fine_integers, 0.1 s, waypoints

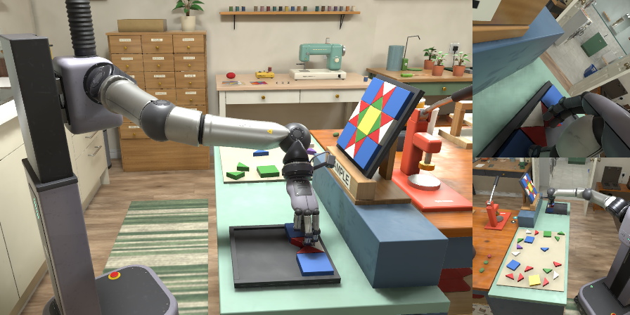R 235 -732 838, 0 0 -100, -52 -85 0, 35, tips 13 16 104, 20 63 105, 5 63 105, -8 35 53. Base. Camera -278 -1200 1269, 54 76 -36, 81 -58 0
23514,-73222,83812,30226,-8533,37,3470,1265,1568,10429,2010,6286,10501,482,6310,10507,-819,3462,5299,0,0,0

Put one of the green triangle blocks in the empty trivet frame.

23464,-73155,84449,30280,-8297,88,3485,1281,1544,10431,2007,6298,10498,479,6320,10503,-821,3406,5565,5,54,5
